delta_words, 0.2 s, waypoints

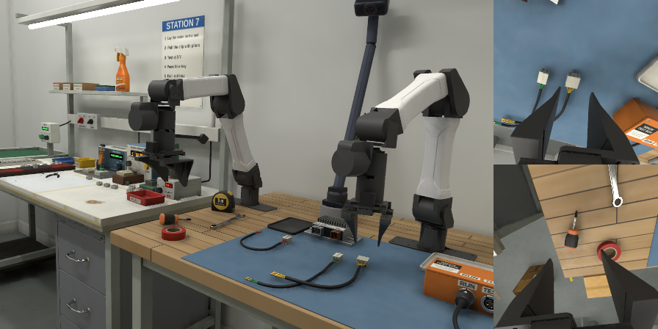R -190 217 1093, -1 100 2, 79 2 -62, 75. L 280 284 847, -3 100 -9, 92 -1 -39, 46. Camera 1146, 1 15 99, 100 -4 0

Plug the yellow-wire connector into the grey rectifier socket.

L down 10 away 3 tipnear 1 cw 1 tipleft 2
